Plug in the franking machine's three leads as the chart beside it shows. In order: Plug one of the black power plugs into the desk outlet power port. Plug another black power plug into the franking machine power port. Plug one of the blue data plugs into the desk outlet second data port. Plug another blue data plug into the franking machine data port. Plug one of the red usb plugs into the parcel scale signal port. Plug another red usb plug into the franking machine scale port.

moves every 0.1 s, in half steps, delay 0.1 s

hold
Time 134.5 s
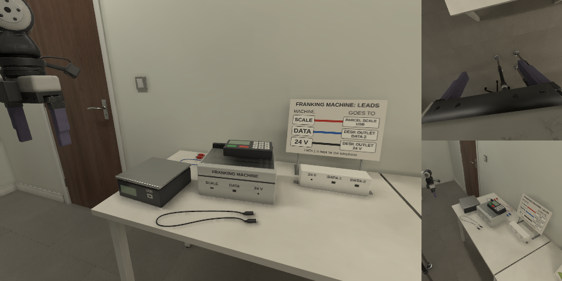C517 R416532350500600501595500468110e356494283

Re497510508
Re492526517
hold
Re495514509
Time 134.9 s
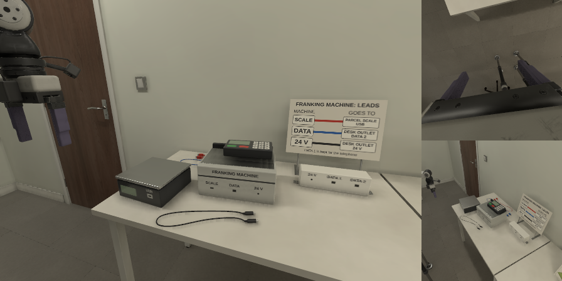C517 R416532349500600501595500468110e356496285

hold
hold
hold
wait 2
B502500500
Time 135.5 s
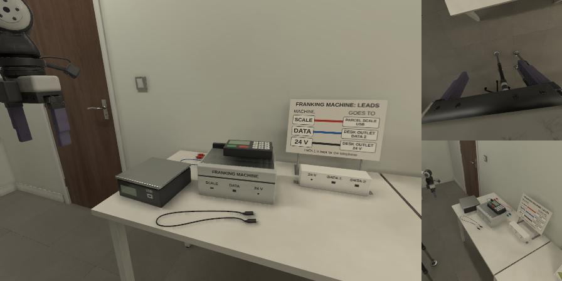C517 R416532350500600501595500468110e355498286

B510499499
B523499498
B537498497
B548497496
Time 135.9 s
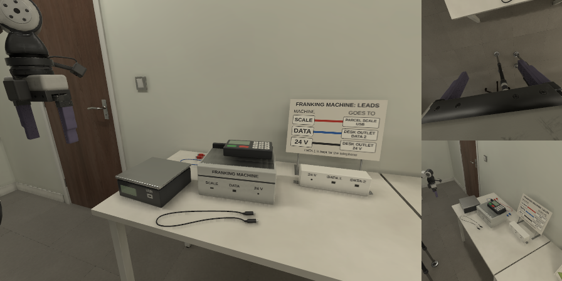C517 R418532355500600501595500468110e357498290

B557496495
B563496494
B565496494
B564496494
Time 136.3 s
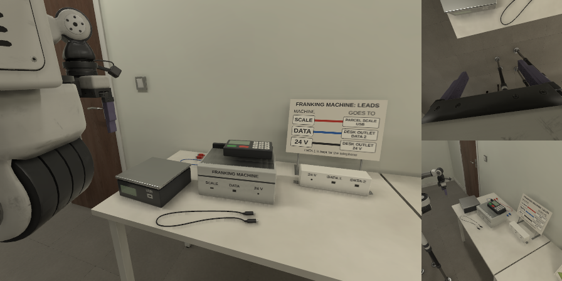C517 R430532377500600501594500466110e366498312

B560497495
B553497495
B543498496
B531498497
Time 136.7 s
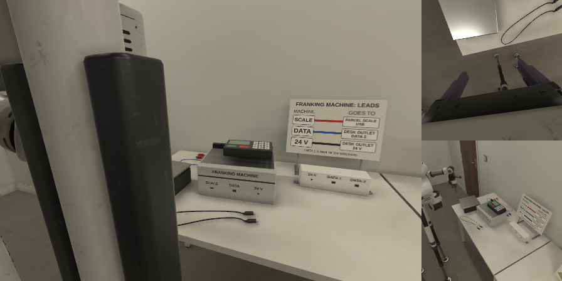C517 R441533400500600501594500465110e377498336

B518499499
hold
hold
hold
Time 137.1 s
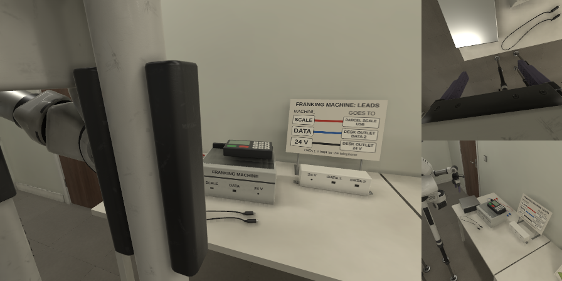C517 R444532406500600501594500465110e381498345

hold
hold
hold
hold
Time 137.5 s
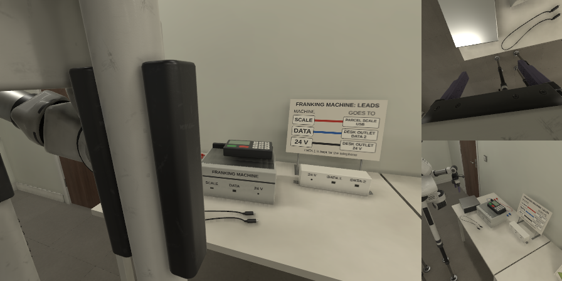C517 R444532405500600501594500465110e381498344

R512508507500504500500
R528518517501510498460
R552532528504520498460
R572546534504528498460
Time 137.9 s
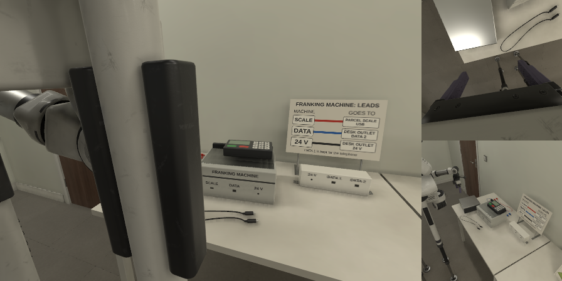C517 R448535408501600501592500460110e381498347

R596558537505534497500e525510594
R610566536505540497460e535512604
R617568526507542495460e545514607
R622568517507542495460
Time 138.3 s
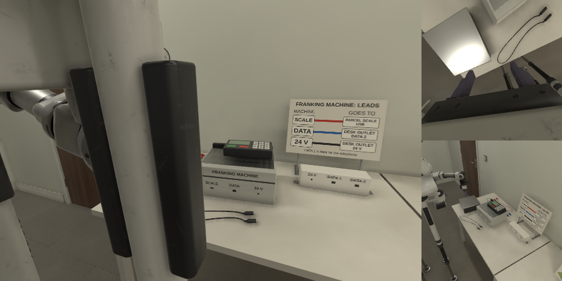C517 R468547415503600504578500438071e386500366

R620566503507544495500
R619566492505544494500
R619566479506544492500
R619566469506546492500
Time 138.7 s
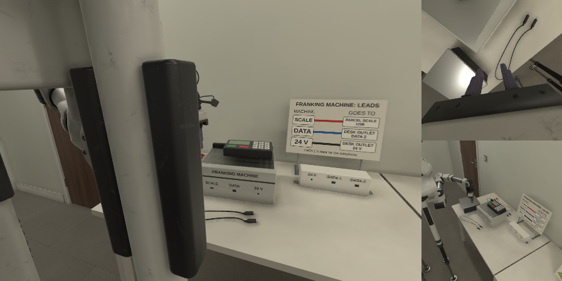C517 R492561415508600505556500417039e398505388

R617566455503548492500
R613564444502548491500
R607564429502548491500
R600562421502548491500
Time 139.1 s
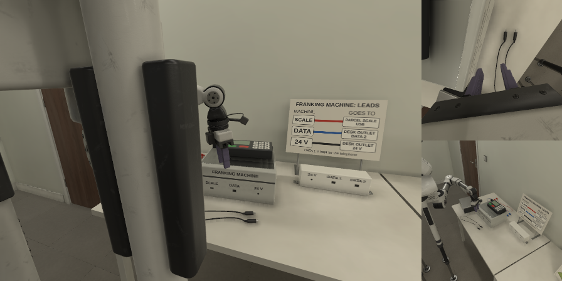C517 R516575406515599504525500403039e415512405

R585556422501544493500
R569546429501538493500
R545532446499528494500
R528520464498518496500
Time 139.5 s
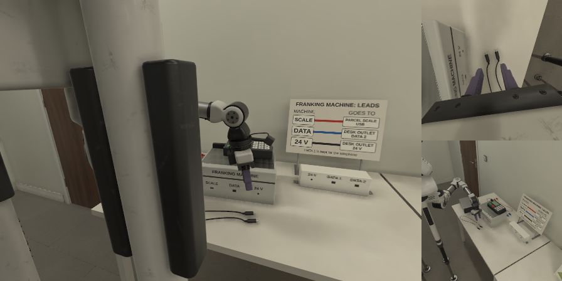C517 R533586390520598500495500400039e434519416

R514510483
hold
R500500500500502500500
hold
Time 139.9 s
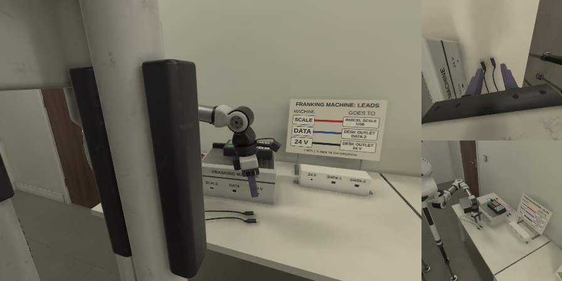C517 R536588387521598498490500400039e439521418

hold
R499514502500496500500
R497532500501494498500
R494556501501490498500
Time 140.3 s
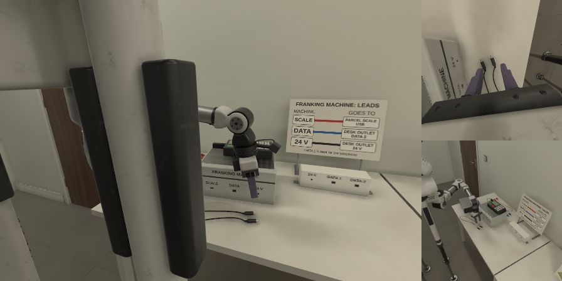C517 R535590387520598498491500400039e438521418

R493568499500488500500
R493562499500488500500
R494544501500492500500
R497522500500496500500
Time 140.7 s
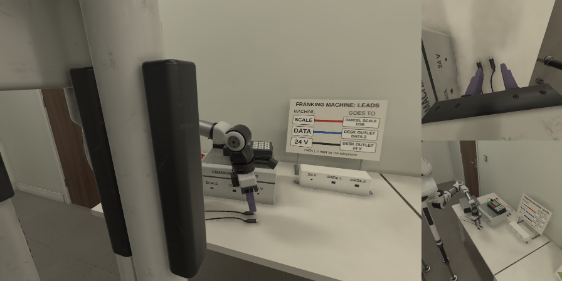C517 R534602387521598500498500400039e438528418

hold
hold
R500500500
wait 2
R503516500500498500493
R506534499
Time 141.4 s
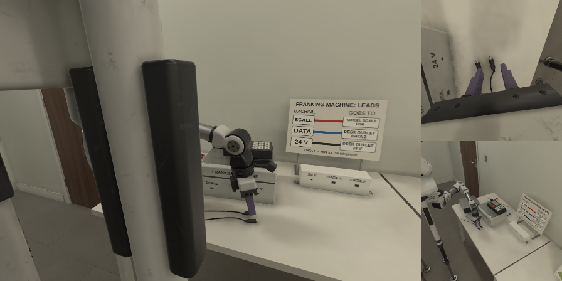C517 R534604387521598500499500400039e438529418

R506548499500498500500
R504552498500498500500
R501544498e504536498
R501532498e498528499
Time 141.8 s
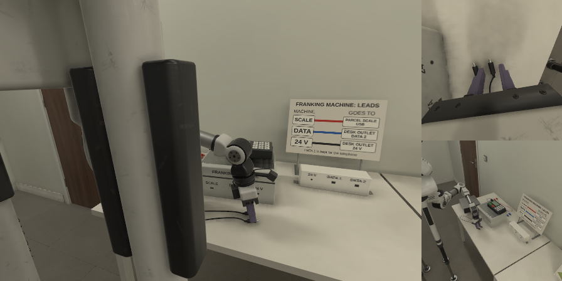C517 R535613387521598500501500400032e441534419

R500520500e498516499
R500512500e500506500
R500514500500500500469e500506500
hold
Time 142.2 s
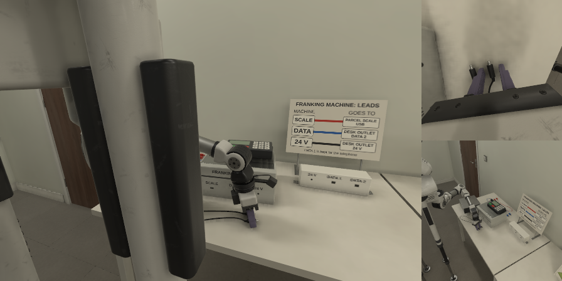C517 R535616387521598501501500400032e441537418

hold
hold
hold
hold
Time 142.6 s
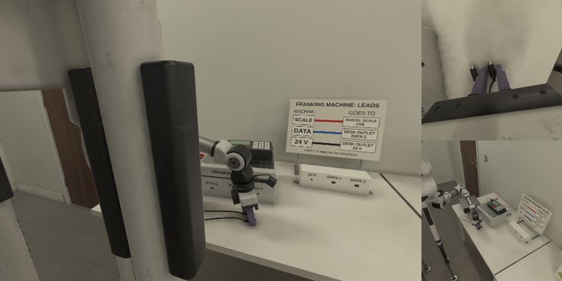C517 R535616388521598501501500400014e440537418

hold
hold
R500514497497500500526
hold
hold
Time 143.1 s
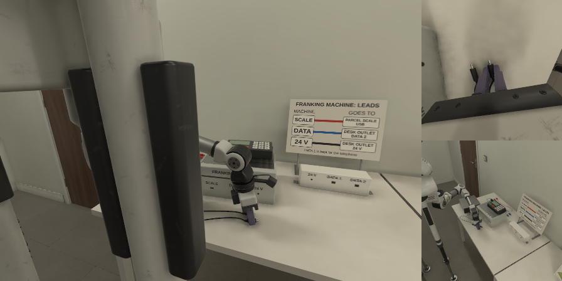C517 R535616388521598501501501400012e440537418

hold
hold
R501514506
hold
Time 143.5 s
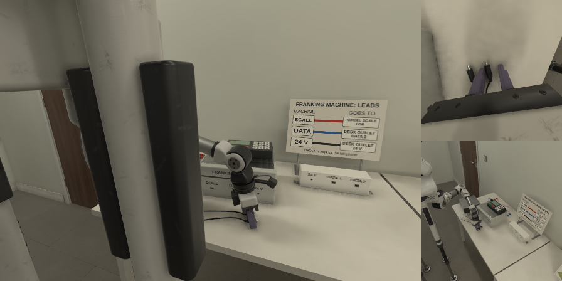C517 R535616385521598500501500400036e441538418

hold
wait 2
R502506514
R502498514
R501478508
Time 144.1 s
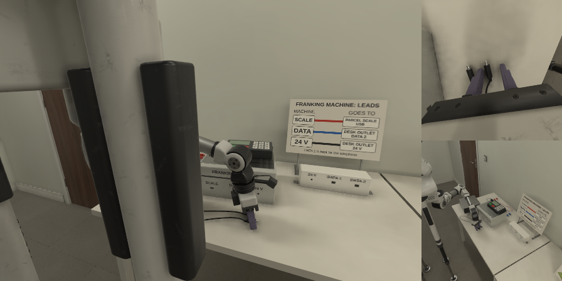C517 R535616386521598500501499400037e441537418

R502456501501500498500
R500446500
R502448501
R500460500
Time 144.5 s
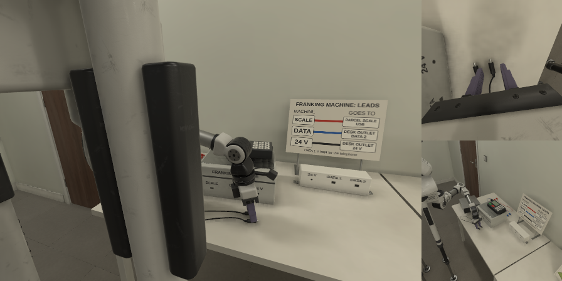C517 R535609387521598501502500400038e440532418

R500472500
hold
R502496501
hold
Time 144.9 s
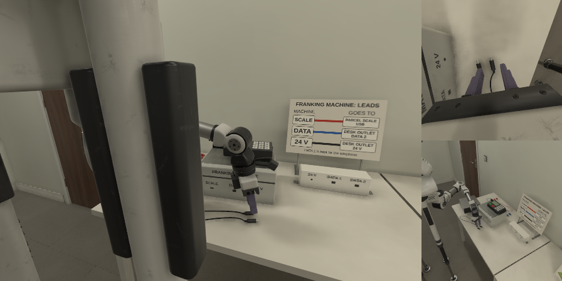C517 R535602387521598501501500400038e439528418

hold
hold
R500518500500500500494
R500538500e506528499
R500554500500502500500e506536499
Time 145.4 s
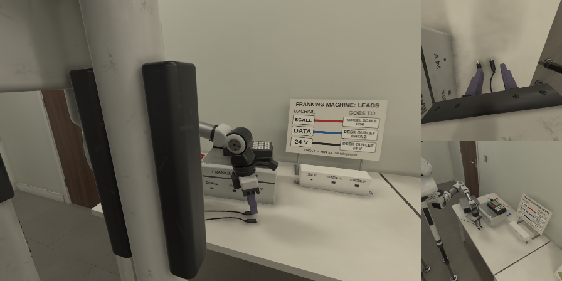C517 R535604387521598500501500400038e440529418

R500558497e506536499
R498548499e507528498
R500536500e504524498
R500522500
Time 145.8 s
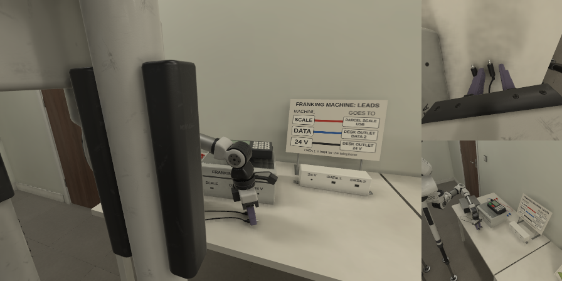C517 R535615387521598500501500400032e441536418

R500514500
R500514500499500502468
hold
hold
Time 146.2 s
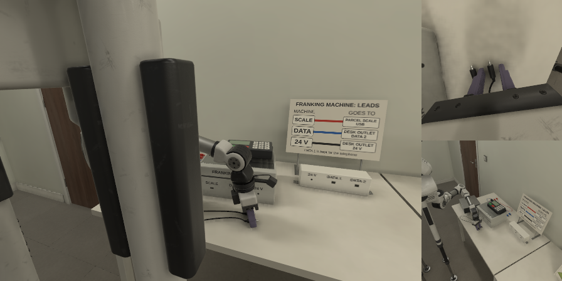C517 R535616387521598501501500400032e441537418

hold
hold
hold
R501514493
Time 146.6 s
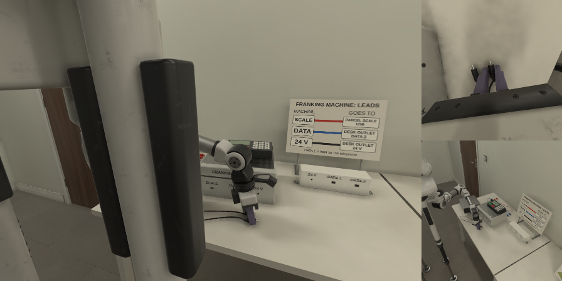C517 R535616388521598500501500400012e441537418

hold
hold
hold
R501514493497500500526
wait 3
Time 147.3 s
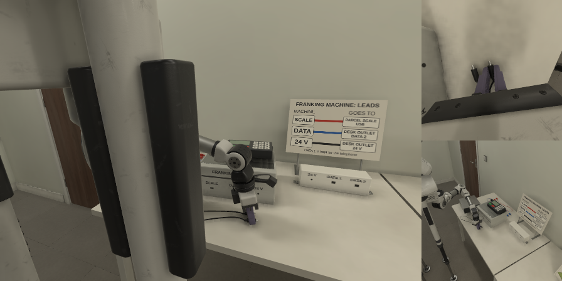C517 R535616388521598501500501400012e441537418

hold
hold
hold
hold
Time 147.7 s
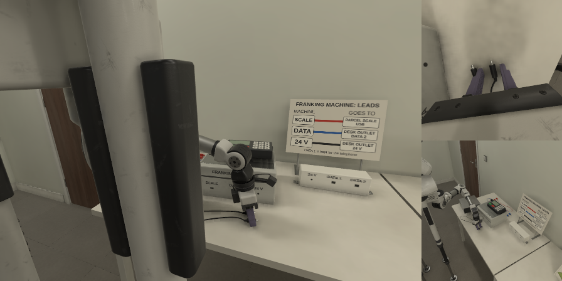C517 R535616389521598501501501400036e441537418

R500508487
R501498488
R500478490
R502456497
